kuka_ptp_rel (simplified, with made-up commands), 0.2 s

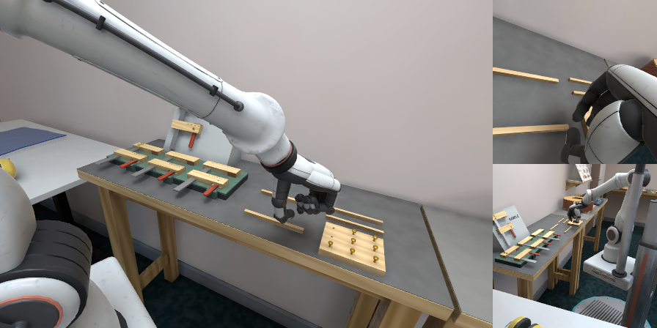R joints 17 -18 137 4 23 -17, 507 -100 54, 8 -1 -100, 97 -23 8, 2, tips 25 50 155, 26 85 157, 9 61 106, -14 57 94, -30 56 85. Torso joints 388. Base. Camera 95 -330 392, 65 63 -42, 72 -69 6

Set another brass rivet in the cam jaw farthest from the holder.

PTP_REL {A1 6.95, A2 3.71, A3 -2.91, A4 14.78, A5 1.39, A6 -20.29}
